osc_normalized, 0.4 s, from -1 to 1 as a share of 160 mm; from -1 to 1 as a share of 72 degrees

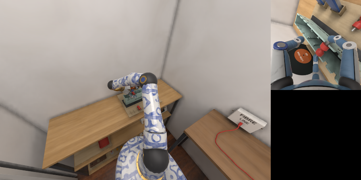R 583 -147 928, 5 -77 -64, -4 64 -77, 74, tips 0 -44 146, 40 22 147, -39 22 147. Base. Camera 15 115 1533, 66 -32 -68, -43 -90 0

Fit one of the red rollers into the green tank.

[0.000, 0.000, -0.045, 0.000, 0.000, 0.000, 0.17, 0.000, 0.000, 0.000, -0.008, -0.001, -0.002, 0.013, 0.005, -0.003, 0.000, 0.000, 0.000]
